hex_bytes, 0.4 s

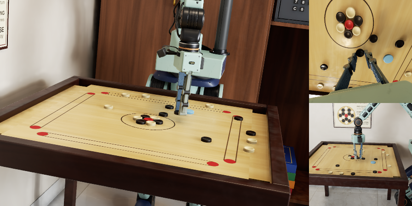R 126 379 1461, 0 100 1, -23 -1 97, 30. Base. Camera 428, 3 25 97, 99 -11 0

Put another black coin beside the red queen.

9BB7C98608057F772FD54800800800
